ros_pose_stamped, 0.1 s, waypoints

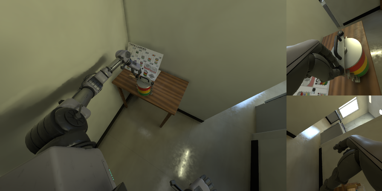R 363 -266 156, 26 -40 -88, 96 2 27, 96, tips 15 -12 123, 26 105 124, 5 106 125, -16 106 122, -40 102 103. L 492 590 212, 0 1 -100, -80 60 0, 7, tips 15 -37 124, 21 -59 126, 5 -60 126, -11 -40 66, -27 -37 60. Base. Head 55 60. Camera 198 55 883, 28 41 -87, 82 -57 0
right_pose: {position: {x: 0.3633, y: -0.2657, z: 0.1556}, orientation: {x: 0.699, y: 0.671, z: -0.049, w: 0.241}}
right_gripper: {position: 0.0960}
right_thumb: {thumb_x: 0.0150, thumb_y: -0.0121, thumb_z: 0.1231}
right_index: {index_x: 0.0259, index_y: 0.1054, index_z: 0.1244}
right_middle: {middle_x: 0.0050, middle_y: 0.1063, middle_z: 0.1253}
right_ring: {ring_x: -0.0161, ring_y: 0.1062, ring_z: 0.1217}
right_little: {little_x: -0.0397, little_y: 0.1020, little_z: 0.1032}
left_pose: {position: {x: 0.4919, y: 0.5901, z: 0.2122}, orientation: {x: -0.445, y: 0.895, z: 0.002, w: 0.003}}
left_gripper: {position: 0.0069}
left_thumb: {thumb_x: 0.0152, thumb_y: -0.0375, thumb_z: 0.1239}
left_index: {index_x: 0.0215, index_y: -0.0592, index_z: 0.1261}
left_middle: {middle_x: 0.0050, middle_y: -0.0596, middle_z: 0.1260}
left_ring: {ring_x: -0.0113, ring_y: -0.0402, ring_z: 0.0663}
left_little: {little_x: -0.0270, little_y: -0.0373, little_z: 0.0597}
base: {forward: 0.0000, left: 0.0000, turn_left: 0.000}
head: {pan: 0.967, tilt: 1.049}

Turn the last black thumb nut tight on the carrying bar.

right_pose: {position: {x: 0.3617, y: -0.2669, z: 0.1562}, orientation: {x: 0.699, y: 0.671, z: -0.049, w: 0.241}}
right_thumb: {thumb_x: 0.0150, thumb_y: -0.0120, thumb_z: 0.1231}
left_pose: {position: {x: 0.4895, y: 0.5867, z: 0.2142}, orientation: {x: -0.430, y: 0.903, z: 0.000, w: -0.001}}
left_gripper: {position: 0.0092}
left_thumb: {thumb_x: 0.0155, thumb_y: -0.0365, thumb_z: 0.1249}
left_index: {index_x: 0.0217, index_y: -0.0591, index_z: 0.1257}
left_middle: {middle_x: 0.0050, middle_y: -0.0612, middle_z: 0.1268}
left_ring: {ring_x: -0.0113, ring_y: -0.0402, ring_z: 0.0667}
left_little: {little_x: -0.0270, little_y: -0.0373, little_z: 0.0600}
base: {forward: 0.0001, left: 0.0009, turn_left: 0.001}
head: {pan: 0.963, tilt: 1.049}
